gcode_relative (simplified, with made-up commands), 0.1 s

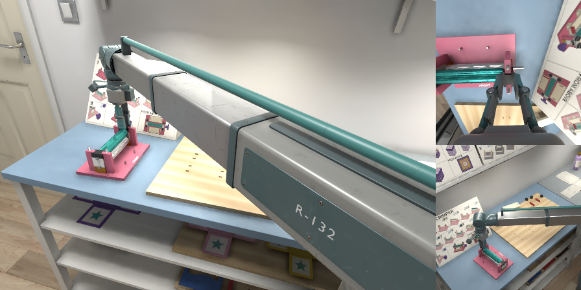R 770 -626 102, 0 1 -100, 6 -100 -1, 20. Base. Camera 279 109 529, 17 -84 -52, -97 -23 5

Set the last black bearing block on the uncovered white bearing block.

G91 G1 X0.0 Y0.0 Z0.0 A0.0 B0.0 C0.0 S32.8
